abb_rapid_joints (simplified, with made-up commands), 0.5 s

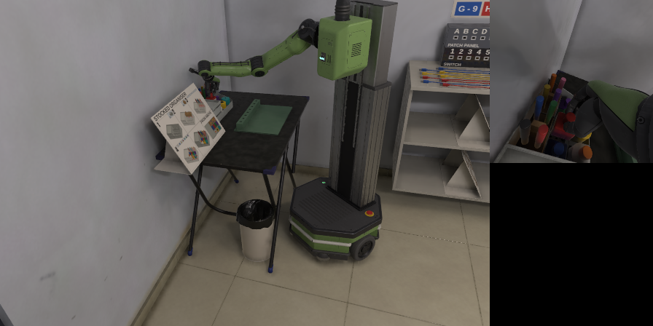R joints 30 46 60 -111 122, 408 -633 823, 9 -18 -98, -86 -50 2, 13, tips 15 32 124, 24 60 125, 6 61 126, -10 43 56. Torso joints 639. Base. Camera 1284 1243 1628, -42 -74 -53, -85 53 -6
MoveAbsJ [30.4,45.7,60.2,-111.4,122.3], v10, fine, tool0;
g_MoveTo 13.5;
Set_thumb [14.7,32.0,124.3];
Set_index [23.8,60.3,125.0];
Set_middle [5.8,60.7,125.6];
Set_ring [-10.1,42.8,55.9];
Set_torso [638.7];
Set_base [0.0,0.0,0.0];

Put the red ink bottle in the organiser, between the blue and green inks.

MoveAbsJ [29.1,45.8,61.9,-111.1,123.1], v20, fine, tool0;
g_MoveTo 0.3;
Set_thumb [18.1,53.0,117.2];
Set_index [22.0,51.0,122.0];
Set_middle [5.6,50.1,120.8];
Set_ring [-10.0,42.3,56.0];
